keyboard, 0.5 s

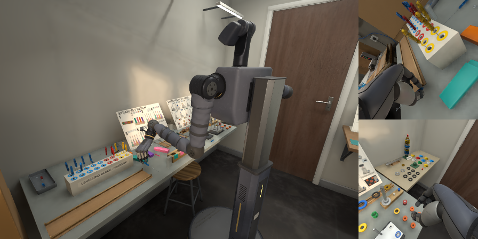R 460 380 1486, -39 90 18, 41 0 91, 5, tips 15 32 125, 15 61 125, 7 43 74, -10 40 66, -21 39 59. L -206 556 857, 14 98 -11, 63 0 78, 0, tips 15 -38 124, 16 -58 125, 6 -44 72, -10 -40 64, -22 -40 58. Base. Camera 603, 0 32 95, 100 -1 0

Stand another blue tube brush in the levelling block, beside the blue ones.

L> a29 r63 s26 i2 j8
